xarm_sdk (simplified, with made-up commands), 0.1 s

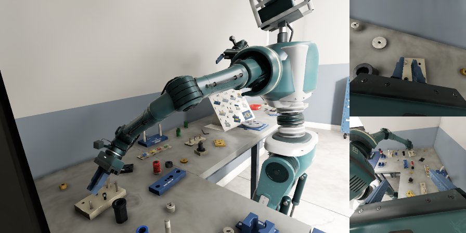R 358 -106 466, -5 90 -44, 99 11 11, 110. L 346 748 88, -2 71 -70, 100 2 0, 21. Base. Camera -282 925 461, 71 -66 -24, -69 -72 -8
right.set_servo_cartesian([358.4, -105.5, 466.5, 165.5, -62.9, 109.3])
right.set_gripper_position(850)
left.set_servo_cartesian([346.0, 747.7, 88.3, 180.0, -45.6, 91.3])
left.set_gripper_position(161)
base.move(0.0, 0.0, 0.0)

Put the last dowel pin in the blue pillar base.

left.set_servo_cartesian([346.1, 751.3, 80.3, 180.0, -45.6, 91.3])
base.move(-0.2, 0.0, 0.0)
